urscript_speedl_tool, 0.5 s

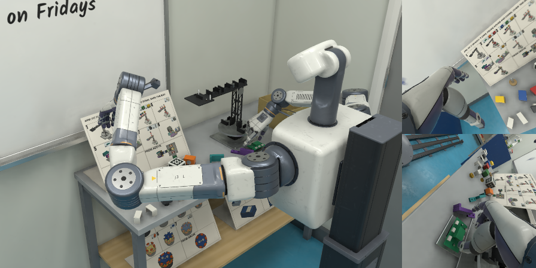R 248 989 1732, -19 96 23, -75 1 -66, 51, tips 15 11 125, 14 110 121, 7 44 74, -10 40 66, -22 39 60. L -256 708 1303, 0 100 0, 66 0 -75, 96, tips 15 12 123, 21 -106 124, 4 -106 125, -13 -107 122, -28 -104 102. Base. Camera 1039, 1 48 87, 100 -1 0

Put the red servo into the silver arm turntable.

speedl(in_tool([-0.010, 0.221, -0.021, -0.01, -0.07, 0.01]), a=5) # right
rq_move(155) # right
set_thumb([0.000, 0.000, 0.000]) # right
set_index([0.002, -0.058, 0.012]) # right
set_middle([0.000, 0.000, 0.000]) # right
set_ring([0.000, 0.000, 0.000]) # right
set_little([0.000, 0.000, 0.000]) # right
speedl(in_tool([0.000, 0.000, 0.000, 0.00, 0.00, 0.00]), a=5) # left
rq_move(0) # left
set_thumb([0.000, 0.000, 0.000]) # left
set_index([0.000, 0.000, 0.000]) # left
set_middle([0.000, 0.000, 0.000]) # left
set_ring([0.000, 0.000, 0.000]) # left
set_little([0.000, 0.000, 0.000]) # left
set_base([0.000, 0.000, 0.000])
